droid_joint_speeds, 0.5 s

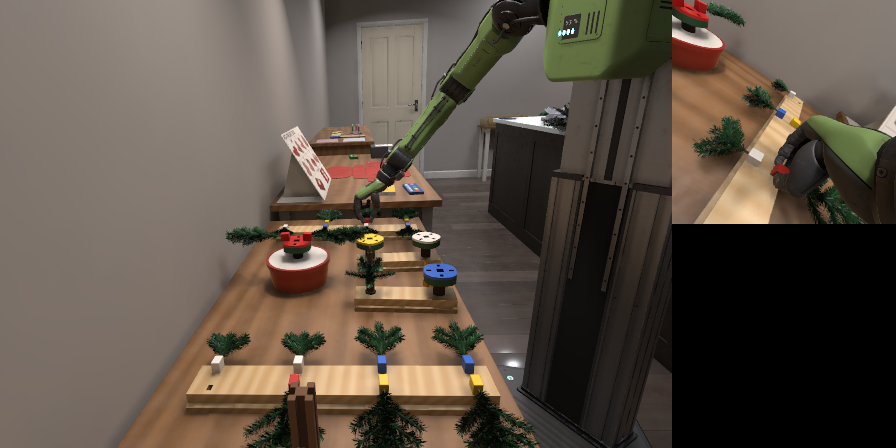R joints -42 56 80 -12 82, 240 -561 774, 4 1 -100, 84 -55 3, 9, tips 15 34 124, 24 58 125, 6 58 125, -10 40 62. Torso joints 800. Base. Camera 879 449 1170, -43 -84 -32, -88 47 -5

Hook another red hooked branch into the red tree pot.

[-0.18, 0.22, 0.16, -0.09, 0.25, 1.00, 0.000, 0.000, 0.000, 0.000, -0.002, 0.001, 0.000, 0.000, 0.000, 0.000, 0.003, -0.007, 0.000, 0.000, 0.000, 0.000]
